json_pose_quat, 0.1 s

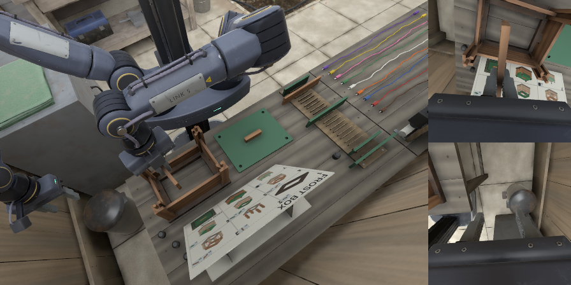R 340 -500 200, 0 0 -100, 17 -99 0, 56. L 400 -183 272, 13 5 -99, -32 95 0, 8. Base. Camera 646 -93 777, -46 11 -88, 39 92 -9
{"right": {"position": [0.340, -0.500, 0.200], "rotation": [0.000, 0.996, 0.086, 0.000], "gripper": 0.056}, "left": {"position": [0.400, -0.183, 0.272], "rotation": [0.068, -0.163, 0.984, 0.013], "gripper": 0.008}, "base": [0.000, 0.000, 0.000]}

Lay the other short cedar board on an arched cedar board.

{"left": {"position": [0.393, -0.236, 0.264], "rotation": [0.069, -0.105, 0.992, 0.007], "gripper": 0.000}}
